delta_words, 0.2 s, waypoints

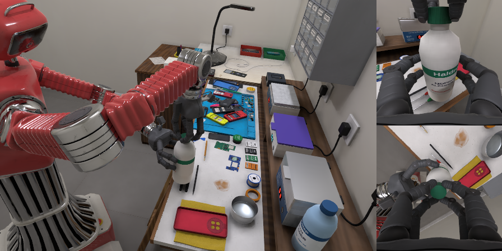R 21 473 602, -4 100 -2, 59 0 -81, 8, tips 21 -11 145, 18 13 145, -18 7 144, -18 -8 144. L 16 565 607, 73 14 -67, -68 0 -74, 70, tips 19 44 146, 18 -41 147, -18 -41 147, -18 44 146. Camera 1446, 4 58 81, 100 -6 0

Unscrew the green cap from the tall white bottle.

R right 8 up 2 near 12 tipaway 0 close 8t497510495i500485493m500489494r500512494 L left 11 up 3 away 10 tipaway 0 open 13t500508500i500490500m500490500r500508500
